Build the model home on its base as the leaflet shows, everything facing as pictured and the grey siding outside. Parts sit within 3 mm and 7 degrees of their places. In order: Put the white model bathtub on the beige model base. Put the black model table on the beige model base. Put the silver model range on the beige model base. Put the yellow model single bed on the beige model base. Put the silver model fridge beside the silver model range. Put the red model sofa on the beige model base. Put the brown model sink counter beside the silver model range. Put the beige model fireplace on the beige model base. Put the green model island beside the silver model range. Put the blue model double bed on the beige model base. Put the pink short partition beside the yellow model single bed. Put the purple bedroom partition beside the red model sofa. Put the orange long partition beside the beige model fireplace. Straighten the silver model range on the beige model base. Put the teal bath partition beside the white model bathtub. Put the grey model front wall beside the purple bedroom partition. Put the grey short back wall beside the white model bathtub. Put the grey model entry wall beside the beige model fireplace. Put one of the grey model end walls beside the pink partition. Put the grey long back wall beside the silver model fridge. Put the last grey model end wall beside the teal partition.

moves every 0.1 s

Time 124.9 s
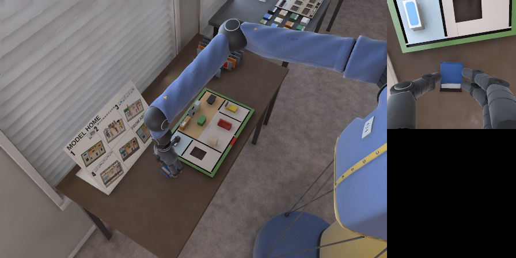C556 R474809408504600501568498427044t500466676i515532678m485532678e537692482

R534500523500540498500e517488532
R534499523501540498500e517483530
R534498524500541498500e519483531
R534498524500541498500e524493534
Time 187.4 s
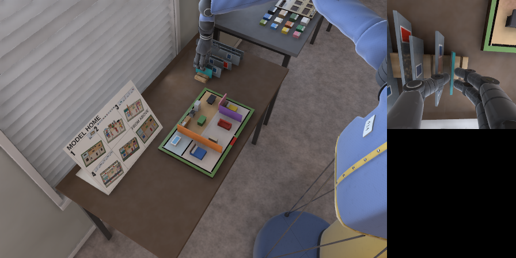C556 R511806562496600494450493414008t500485676i515515678m485515678e614679551

R499501496t500498500
Rt500498500
R500498498
hold
hold
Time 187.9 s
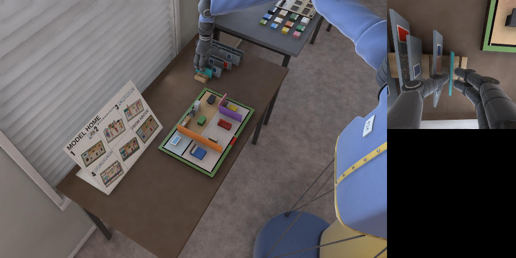C556 R510807561496600494450493414010t500483676i515515678m485515678e614679551

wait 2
Rt500503500i500496500m500496500
Rt500504500i500495500
Rt500504500m500496500
Rt500504500i500495500m500495500
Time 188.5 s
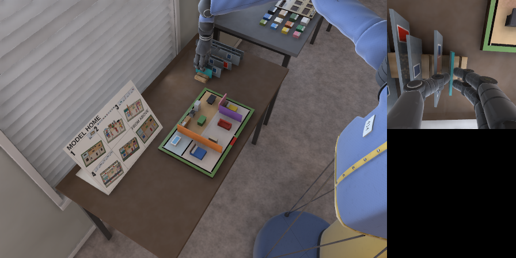C556 R510807561496600494450493414004t500486677i515512678m485512678e614679551

Rt500504499i500496499m500497499
Rt500514493i500489495m500489495
Rt500524487i500482491m500483491
Rt500526485i500480489m500481490
